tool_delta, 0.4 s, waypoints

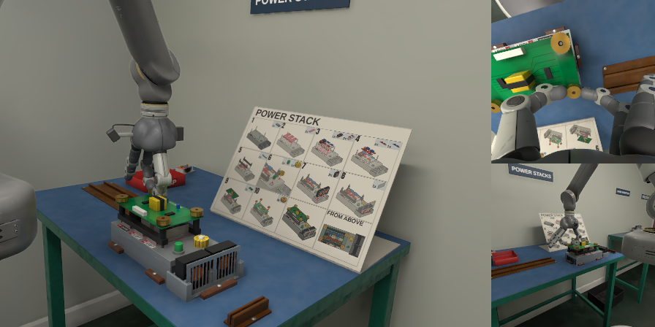R -192 289 857, 0 100 0, -48 0 88, 22, tips 0 -22 159, 30 122 160, 0 23 161, -30 124 157. Base. Camera 391, 1 24 97, 100 -6 0

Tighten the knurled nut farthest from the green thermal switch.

R500501500500500499482t500517487i500489508m500467477r500488509 B500500500
